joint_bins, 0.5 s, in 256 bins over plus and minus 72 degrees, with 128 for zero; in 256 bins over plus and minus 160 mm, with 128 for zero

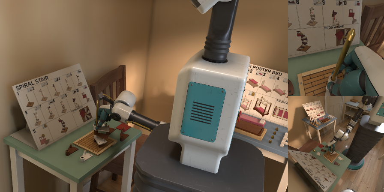R joints 0 13 103 -7 -63 67, 481 -334 96, 33 25 -91, 61 -79 0, 5, tips 15 32 124, 16 60 126, 7 45 67, -10 42 59, -22 41 53. Torso joints 422. Base. Camera -84 852 872, 26 -87 -42, -94 -33 10

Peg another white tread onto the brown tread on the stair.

128 128 126 128 130 128 0 128 127 129 128 130 129 128 128 128 128 128 128 128 128 128 128 128 128 128
